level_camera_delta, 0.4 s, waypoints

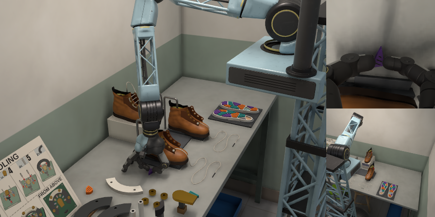R -81 928 1278, -5 100 2, -93 -5 35, 10, tips 0 -20 158, 30 103 172, 0 13 160, -30 101 173. Camera 945, -1 45 89, 100 3 0

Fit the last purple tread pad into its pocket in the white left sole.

R500439500500500500490t500503498i500505497m500495498r500508495
